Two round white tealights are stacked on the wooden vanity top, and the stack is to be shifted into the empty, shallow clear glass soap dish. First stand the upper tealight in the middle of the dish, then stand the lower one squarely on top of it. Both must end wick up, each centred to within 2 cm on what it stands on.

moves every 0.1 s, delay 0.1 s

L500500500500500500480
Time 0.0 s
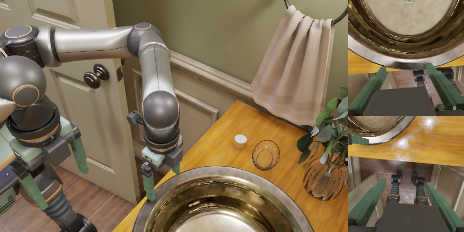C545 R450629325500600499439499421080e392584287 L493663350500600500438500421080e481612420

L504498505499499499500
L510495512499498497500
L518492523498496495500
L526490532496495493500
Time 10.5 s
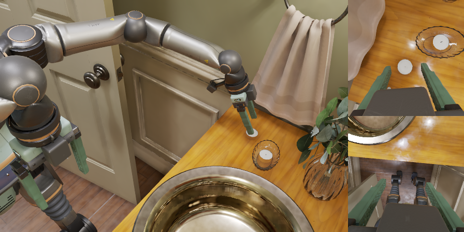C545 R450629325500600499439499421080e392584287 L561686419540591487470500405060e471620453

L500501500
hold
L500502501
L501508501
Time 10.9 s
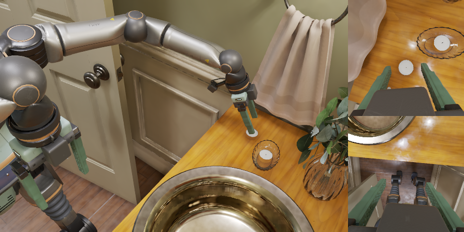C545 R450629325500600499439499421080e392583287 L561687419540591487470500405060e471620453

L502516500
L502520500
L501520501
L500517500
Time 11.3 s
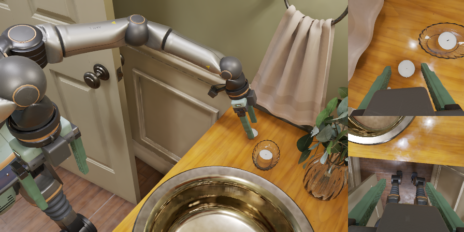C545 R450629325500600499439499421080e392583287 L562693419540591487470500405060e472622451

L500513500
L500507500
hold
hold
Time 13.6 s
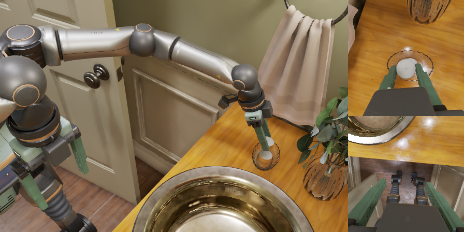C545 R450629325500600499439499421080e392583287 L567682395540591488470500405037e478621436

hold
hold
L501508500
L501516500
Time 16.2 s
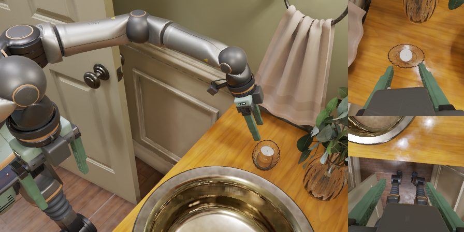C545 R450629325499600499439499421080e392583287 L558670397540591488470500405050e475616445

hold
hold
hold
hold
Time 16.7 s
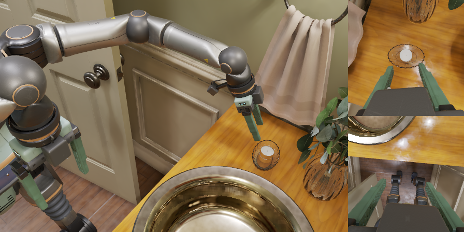C545 R450629325500600499439499421080e392583287 L558670396540591487470500405050e475616445

done
